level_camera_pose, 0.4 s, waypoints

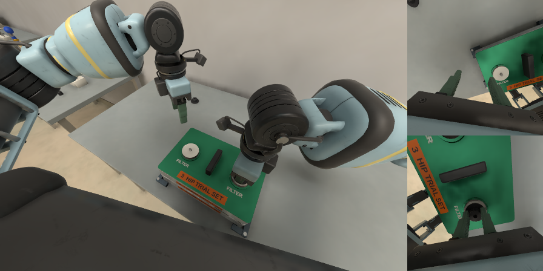R 104 347 150, 0 100 0, 52 0 86, 25. L -75 280 321, -1 100 0, 43 0 -90, 61. Base. Camera 1288, 0 78 63, 100 0 0
R526587287500600500552500586025 L481570330499600500543500410061 B500500500

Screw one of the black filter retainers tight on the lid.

R526587287500600500574500568000 L481570330499600499543500410061
